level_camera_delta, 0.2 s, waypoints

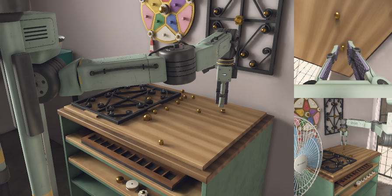R 284 414 1031, 0 100 0, 23 0 97, 24. Base. Camera 477, -1 36 93, 100 2 0

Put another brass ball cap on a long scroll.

R502509498500497500500
